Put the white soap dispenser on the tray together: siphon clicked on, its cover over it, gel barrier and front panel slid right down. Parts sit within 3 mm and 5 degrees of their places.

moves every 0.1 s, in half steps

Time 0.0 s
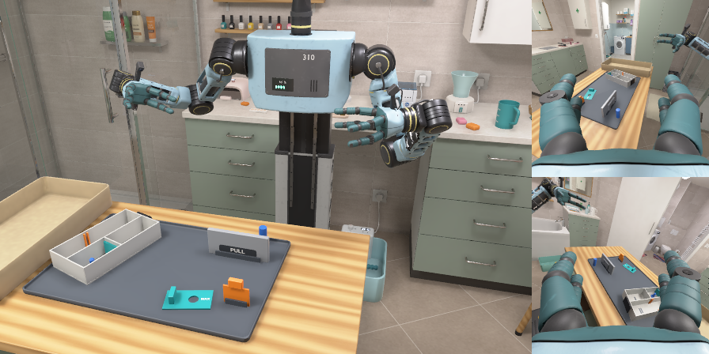C526 R415595567560507420425470441112t519434631i519566631m481566631r481434631e437618657 L546594508401507490490500600112t519566631i519434631m481434631r481566631e600637574

R502498501 L502500501
B500501504
B501503514
B503506528
B504510541
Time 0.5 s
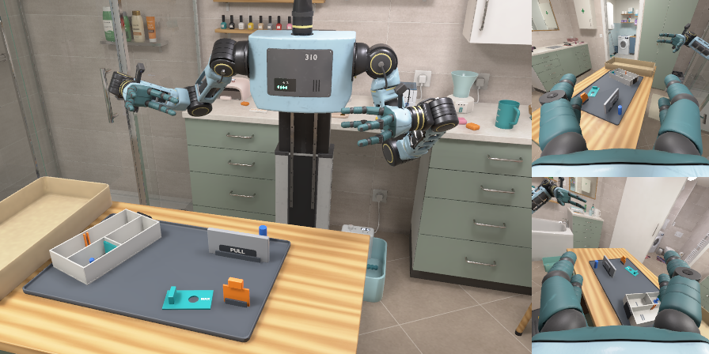C526 R419594560564507423428470437112t519434631i519566631m481566631r481434631e436618652 L553594509401507485485500599112t519566631i519434631m481434631r481566631e602637576

B504513553
B505515563
B505516570
B506518574
R501500503 B506518576
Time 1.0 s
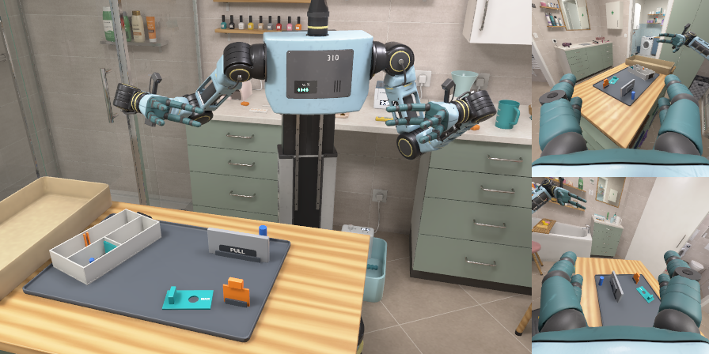C526 R445594531581507442446470422112t519434631i519566631m481566631r481434631e439618626 L588594514408507461461500592112t519566631i519434631m481434631r481566631e618637591

B506518575
B505517571
B505515564
B504513554
B503510543
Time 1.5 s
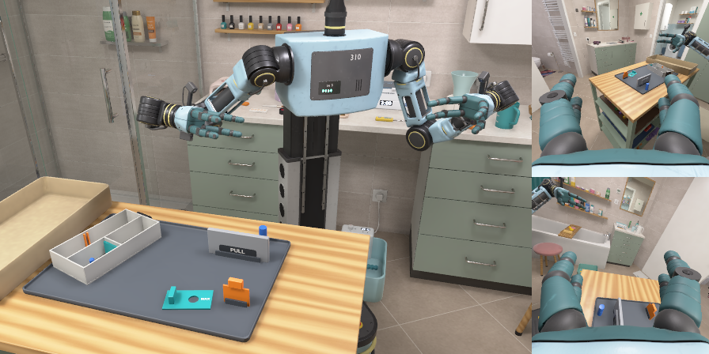C526 R476594510592507462466470411112t519434631i519566631m481566631r481434631e447618600 L619594527420507441441500580112t519566631i519434631m481434631r481566631e630637610

B502507531
B501504517
hold
hold
hold
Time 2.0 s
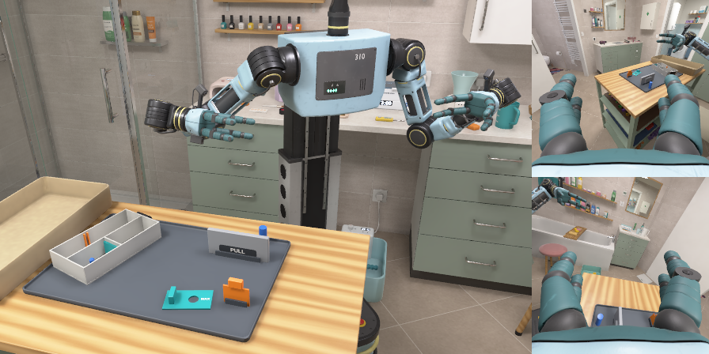C526 R482595507594507466470470410112t519434631i519566631m481566631r481434631e451618594 L623594530422507437437500578112t519566631i519434631m481434631r481566631e632637615

hold
hold
hold
R504510501504502505500t500512500i500488500m500488500r500512500
R508522498511506509500
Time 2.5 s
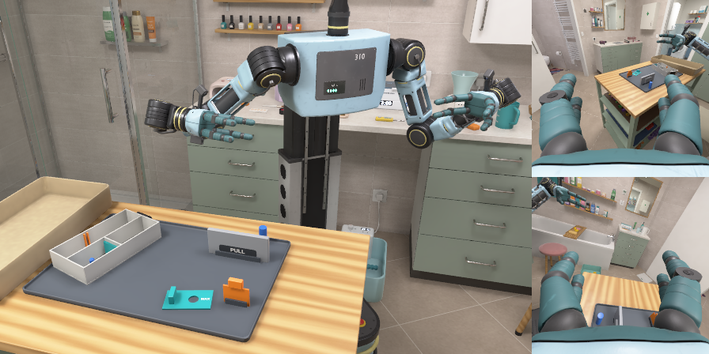C526 R482596507593509466469470409103t519441632i519560632m481560632r481440632e450618594 L623594530422507437437500578112t519566631i519434631m481434631r481566631e632637615

R515540496518512519500t500511500i500489500m500489500r500511500
R522552493526518527500t500510499i500490499m500490499r500510499
R527560492533522534500t500511500i500490500m500490500r500510500
R528562490536524536500t500511500i500489500m500489500r500511500e486470522
R529562488538524537500t500512500i500489500m500489500r500511500e484476509
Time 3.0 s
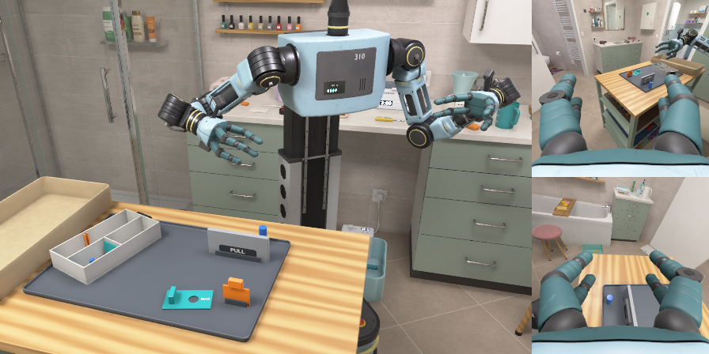C526 R487609505583537458461483409071t519457631i519545631m481545631r481455631e448613599 L623594530422507437437500578112t519566631i519434631m481434631r481566631e632637615

R529564488536524536500t500511500i500489500m500489500r500511500e488488497
R529566488534524535500t500512500i500489500m500489500r500511500e487492487
R528570487533524534500t500511500i500489500m500489500r500511500e488498478
R527574489531522533500t500505500i500489500m500489500r500511500e488500471
R524578489529520532500t500504500i500495500m500495500r500505500e482494466
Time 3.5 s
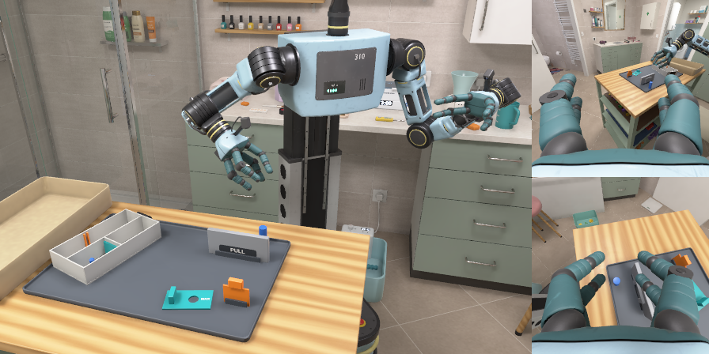C526 R493625501562567459449495414041t519472631i519529632m481529632r481471632e446612596 L623594530422507437437500578112t519566631i519434631m481434631r481566631e632637615

R521580490527518528500i500498499m500498499r500502499e476484464
R520582492524516526500t500509498i500489497m500489497r500511497
R516576494520514521500t500501500i500498500m500498500r500502500
R512566496517512518500i500499500m500499500r500501500
R508550498513508513500
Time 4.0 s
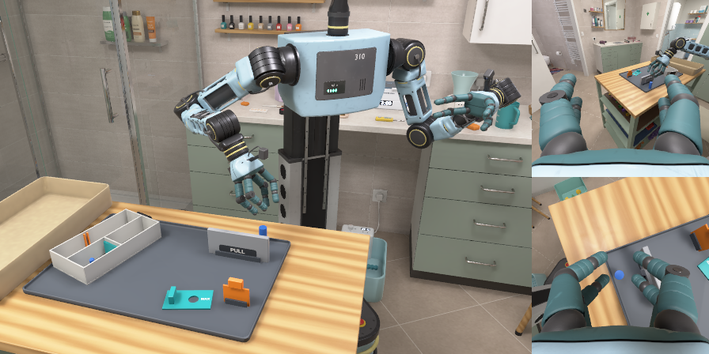C526 R496643499545583466440499420033t519475631i519525631m481525631r481475631e441609588 L623594530422507437437500578112t519566631i519434631m481434631r481566631e632637615

R507538500508506510500
R504522501
hold
hold
hold
hold
hold
R501500503
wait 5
R501498503
hold
hold
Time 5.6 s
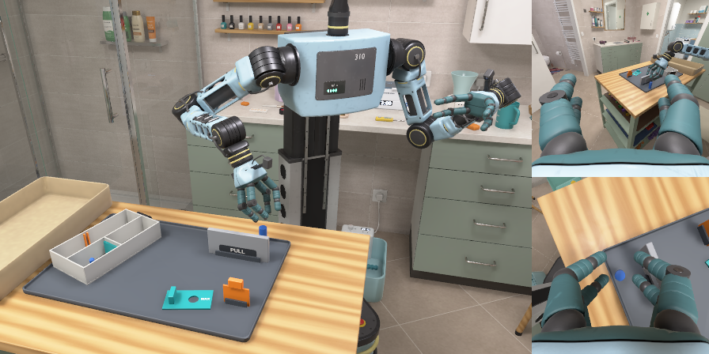C526 R497647499541585467438499421034t519475631i519525631m481525631r481475631e440608586 L623594530422507437437500578112t519566631i519434631m481434631r481566631e632637615

R501510503
R501524503501500498500
R501538503
R501544503
R502542504
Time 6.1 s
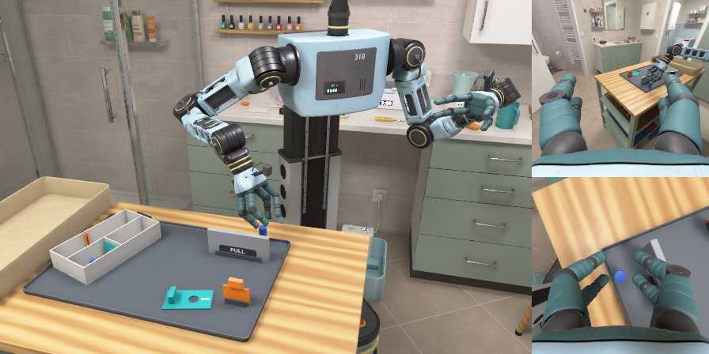C526 R497652499542585468438500421034t519475631i519525631m481525631r481475631e441609586 L623594530422507437437500578112t519566631i519434631m481434631r481566631e632637615

R501534503502500501500
R501518503
hold
hold
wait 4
Rm500486501r500514501
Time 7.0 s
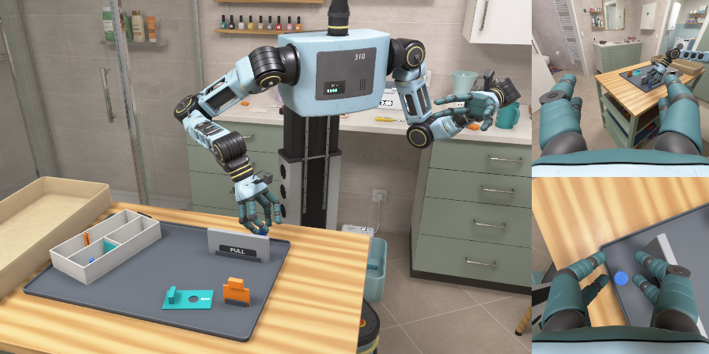C526 R497657500542585468438501421034t519475631i519525631m481525631r481475631e441610586 L623594530422507437437500578112t519566631i519434631m481434631r481566631e632637615

Rm500483499r500517499
Rm500483498r500517498
Rm500484496r500516496
Rm500479494r500520494
hold
Rr500520493
hold
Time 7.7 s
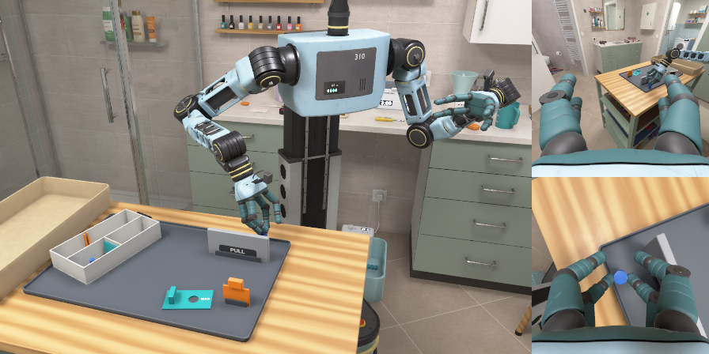C526 R497657500542585468438501421034t519475631i519525631m481516634r481485633e441610586 L623594530422507437437500578112t519566631i519434631m481434631r481566631e632637615

Rm500480492
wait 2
R502488501
R497470501
R483442496498504499500
R462422492498510499500
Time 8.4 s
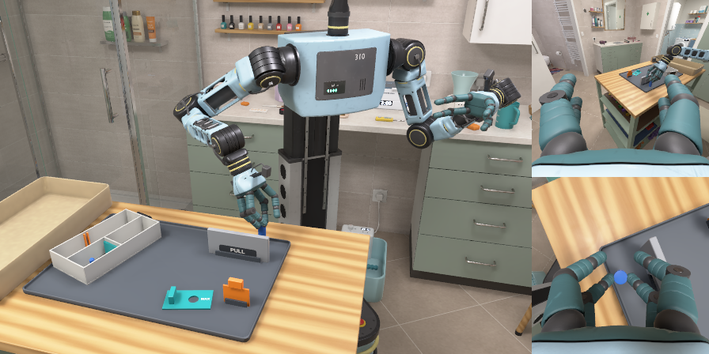C526 R496650499541585467437501422034t519475631i519525631m481516634r481485633e441609586 L623594530422507437437500578112t519566631i519434631m481434631r481566631e632637615

R432416483500520500500e494490508
R403424476500526500500e494490508
R382438472500530500500e497492508
R371452469500534500500e498496506
R366464466500536500500e498496499
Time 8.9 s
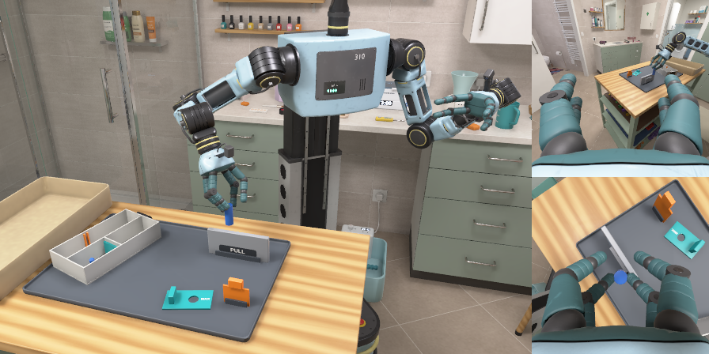C526 R473636493534585460423501437034t519475631i519525631m481516634r481485633e440608588 L623594530422507437437500578112t519566631i519434631m481434631r481566631e632637615

R365474465500536500500e496496492
R365480465499536502500e494494487
R364486467499538502500e492492483
R362490466501538503500e489490476
R362496466501538503500e487486472
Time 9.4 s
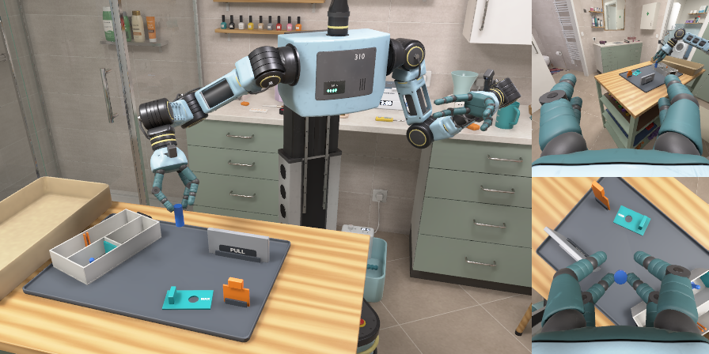C526 R442633485522585452408502460034t519475631i519525631m481516634r481485633e439606585 L623594530422507437437500578112t519566631i519434631m481434631r481566631e632637615

R362500466499538502500e486484467
R362504466499538502500
R362508468499538502500
R362514468501538503500
R370520468499536504500
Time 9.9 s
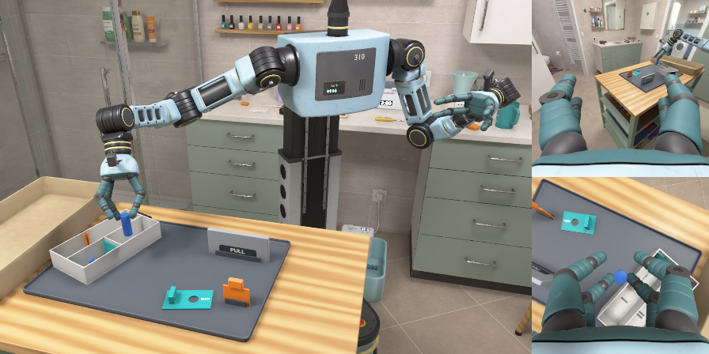C526 R412634477509585448401502486034t519475631i519525631m481516634r481485633e436602576 L623594530422507437437500578112t519566631i519434631m481434631r481566631e632637615

R377526471499534504500
R397530477499528504500e493474452
R419534484501524503500e497476462
R448532492
R471526497499510502500
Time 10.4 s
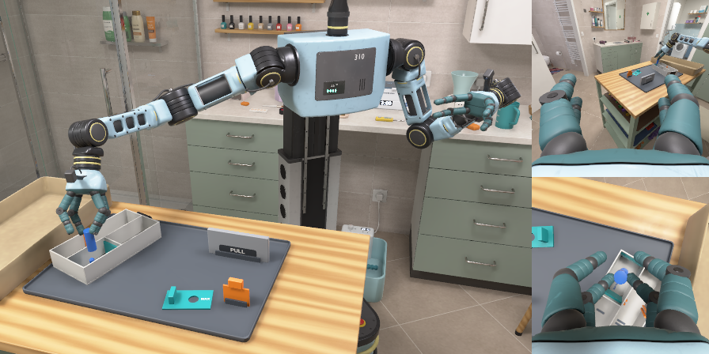C526 R393642472500585448400502504034t519475631i519525631m481516634r481485633e435597565 L623594530422507437437500578112t519566631i519434631m481434631r481566631e632637615

R488516499
hold
hold
hold
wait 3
R501502506499500502500
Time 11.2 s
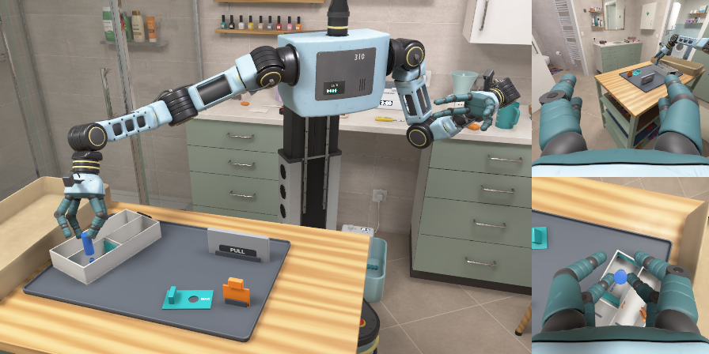C526 R392643471498585447400501505034t519475631i519525631m481516634r481485633e435597564 L623594530422507437437500578112t519566631i519434631m481434631r481566631e632637615

R503506507499500504500
R503512507
R501518506
R502526504
R501530503
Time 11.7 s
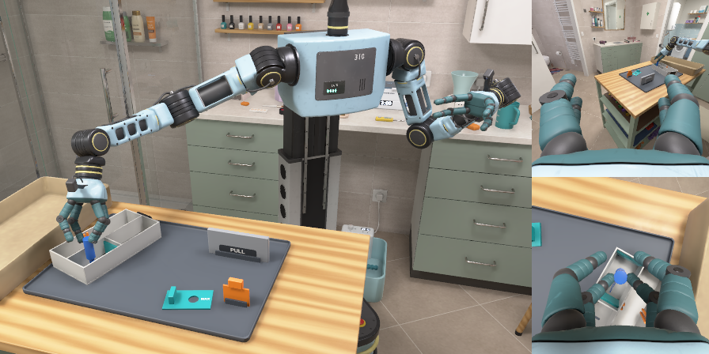C526 R392648472497585447400499505034t519475631i519525631m481516634r481485633e436599565 L623594530422507437437500578112t519566631i519434631m481434631r481566631e632637615

R501532503
R501532503
R502526504
R502520504
R502512504
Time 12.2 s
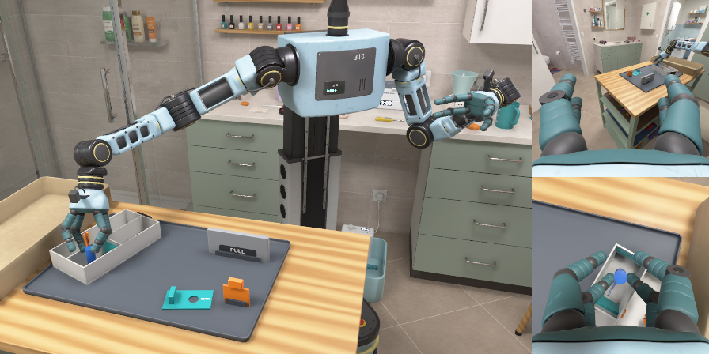C526 R392654472497585447400499505034t519475631i519525631m481516634r481485633e437601565 L623594530422507437437500578112t519566631i519434631m481434631r481566631e632637615

hold
hold
hold
hold
hold
hold
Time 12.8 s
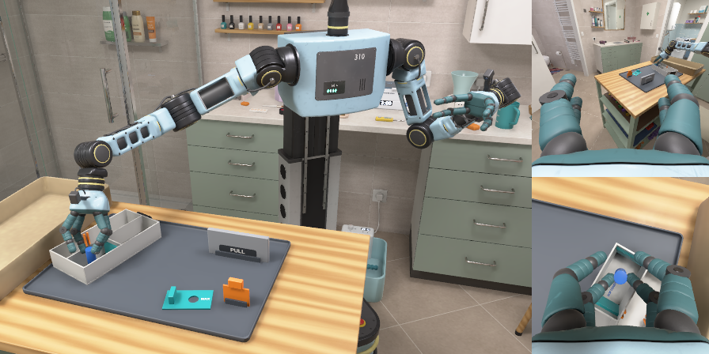C526 R392654472497585447400499505034t519475631i519525631m481516634r481485633e437601564 L623594530422507437437500578112t519566631i519434631m481434631r481566631e632637615

R501498503m500490497r500510497
R501496503m500500499r500500501
R500490500t500498500i500502500m500502500r500498500
R500484500t500495500i500505500m500504499r500496499
R501478498498500499500t500494500i500507500m500511499r500489498
R500476500t500498500i500503500m500513498r500487497
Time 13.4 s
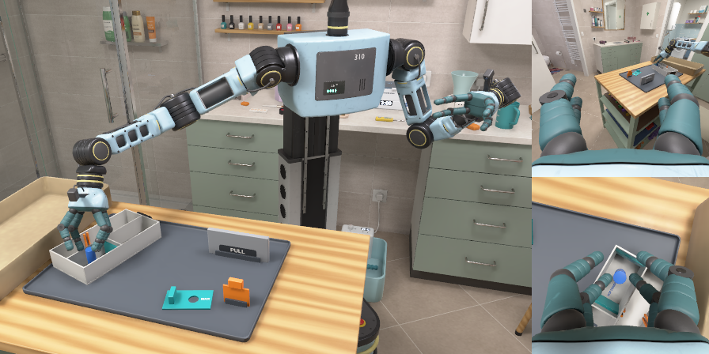C526 R392652472497585447400500505044t519470631i519530631m481523633r481477633e436601564 L623594530422507437437500578112t519566631i519434631m481434631r481566631e632637615

R501476498t500502500i500498500m500508498r500491498
R500482500r500497499
R502488501m500500499
Ri500499500m500499500
Rm500499500r500501500
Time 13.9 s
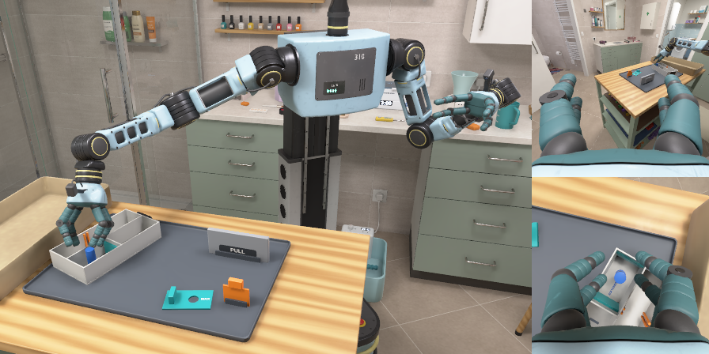C526 R392649471497585447400500505039t519472631i519528631m481528631r481472631e436600564 L623594530422507437437500578112t519566631i519434631m481434631r481566631e632637615

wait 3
R501500503t500506500i500496500m500495500r500505500
hold
R501502503t500506500i500496500m500495500r500505500
Rt500506500i500496501m500495500r500505500
Rt500506500i500496501m500495500r500505500
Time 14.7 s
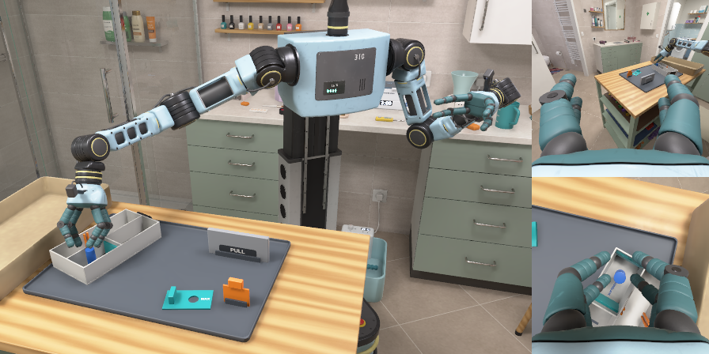C526 R391650471497585447400500505026t519481631i519523631m481522631r481478631e436600564 L623594530422507437437500578112t519566631i519434631m481434631r481566631e632637615

R502500501t500506500i500495500m500495500r500505500
R502502501t500506500i500494500m500495500r500505500
Rt500506500i500494500m500495500r500505500
Rt500506500i500494500m500495500r500505500
R502500504t500506500i500494500m500495500r500505500
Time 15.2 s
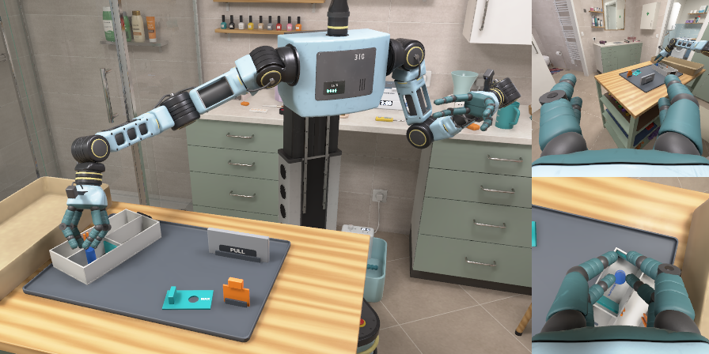C526 R392650471497585447400500505009t519490631i519515631m481515631r481486631e436600564 L623594530422507437437500578112t519566631i519434631m481434631r481566631e632637615

R502502504t500506500i500494500m500495500r500505500
R501504503t500505500i500494500m500495500r500505500
R502508501i500494500m500495500r500505500
R500510500i500494500m500495500r500505500
R502512501t500502499i500496499m500499499r500501499
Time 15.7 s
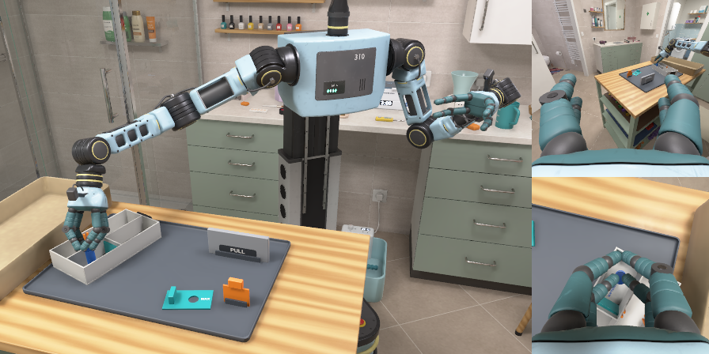C526 R392652471497585447400500505000t519495632i519508632m481510632r481491632e437600564 L623594530422507437437500578112t519566631i519434631m481434631r481566631e632637615

R502516501t500513493i500482490m500482491r500518491
R500520500t500509496i500489494m500489495r500511495
R498524499t500504499i500496498m500494498r500505498
R498524499t500503499r500505498
R498526499t500502498i500496498
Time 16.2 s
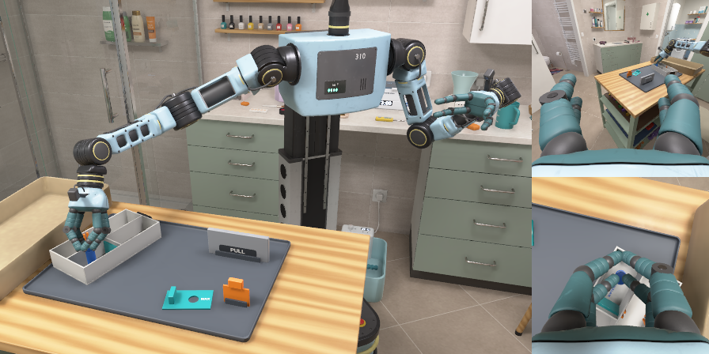C526 R392652471496584447400499505000t519496631i519508631m481510631r481491631e437600563 L624594531422507437437500578112t519566631i519434631m481434631r481566631e632637615

hold
hold
Ri500496498
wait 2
R497508498t500501500i500498499m500495499r500504499
R498492499t500493501i500505500m500501500r500497500e494490506
R503474495t500485500i500512500m500508500r500491500
R516456491t500484500i500513500m500511500r500489500
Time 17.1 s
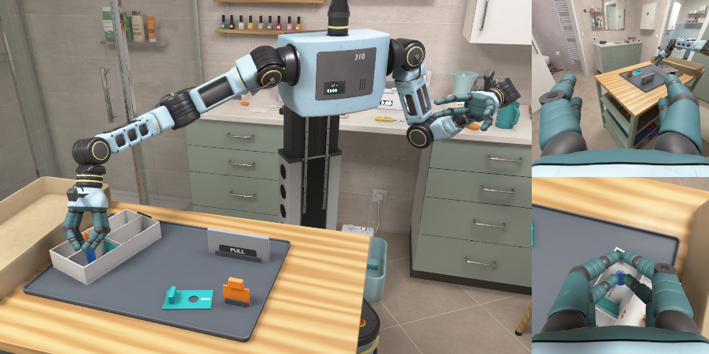C526 R392651471497585447400500505007t519489631i519512631m481512631r481488631e436599563 L623594530422507437437500578112t519566631i519434631m481434631r481566631e632637615

R545456482
R579468468500498500500
R610484451500496500500
R628494438
R635500434498496499500t500501500i500499500e501490474
